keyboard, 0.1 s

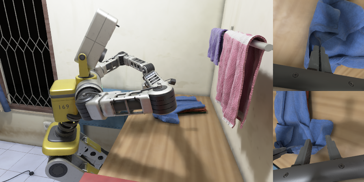R 168 430 942, 44 81 39, 32 26 -91, 33. L 114 478 1102, 20 98 4, 97 -20 14, 2. Base. Camera 563, 0 36 93, 100 -1 0

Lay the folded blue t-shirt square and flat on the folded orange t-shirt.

L> a8 f2 s1 e1 l2 x1
